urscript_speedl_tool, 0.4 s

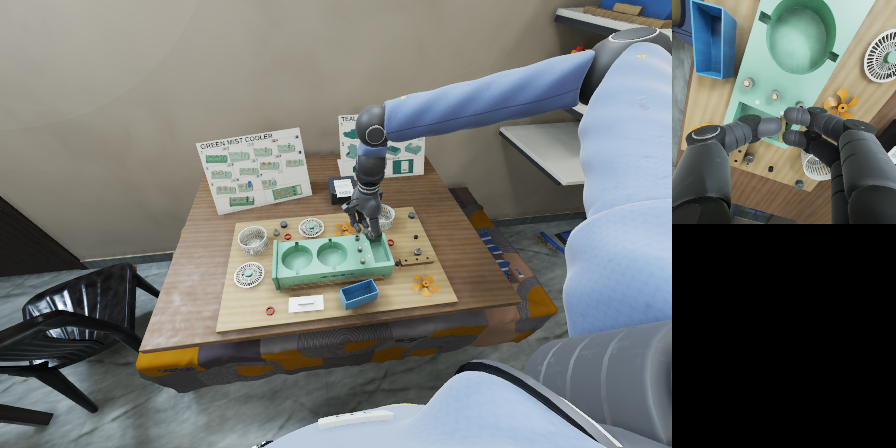R 89 635 560, 0 100 0, -48 0 88, 0, tips 0 -14 159, 15 9 160, -15 9 160. Base. Head -18 47. Camera 1597, 0 73 68, 100 0 0

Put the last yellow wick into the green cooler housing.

speedl(in_tool([0.013, 0.072, -0.024, 0.01, 0.00, 0.23]), a=5)
rq_move(255)
set_thumb([0.000, 0.000, 0.000])
set_index([0.000, 0.000, 0.000])
set_middle([0.000, 0.000, 0.000])
set_base([0.000, 0.000, 0.000])
set_head([0.00, 0.00])
